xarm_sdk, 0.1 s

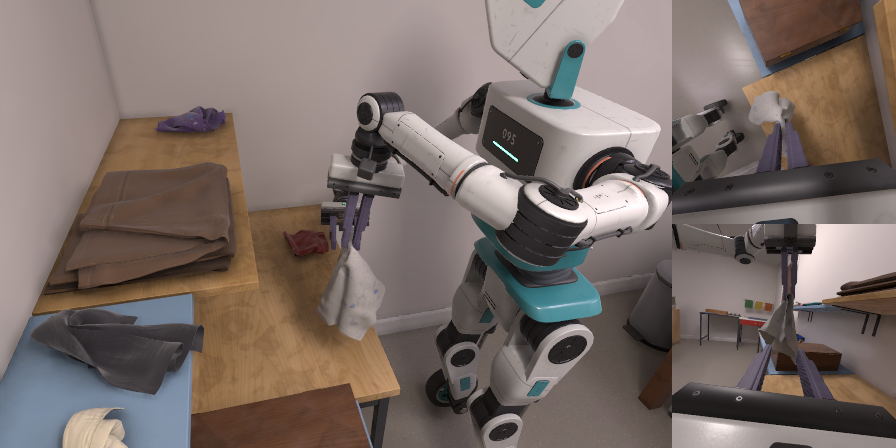R 472 -57 964, 21 98 3, 98 -21 0, 46. L 502 97 1087, 14 -3 -99, 97 -21 14, 9. Base. Camera 677 756 1575, -18 -81 -55, -98 20 3
right.set_servo_cartesian([471.8, -57.3, 964.4, 1.0, -88.0, -103.0])
right.set_gripper_position(306)
left.set_servo_cartesian([501.5, 96.6, 1087.3, 171.9, 0.1, 78.0])
left.set_gripper_position(61)
base.move(0.0, 0.0, 0.0)

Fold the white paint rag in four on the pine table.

left.set_servo_cartesian([501.4, 96.5, 1087.4, 171.9, 0.1, 78.0])
left.set_gripper_position(28)
base.move(0.2, 0.0, 0.0)
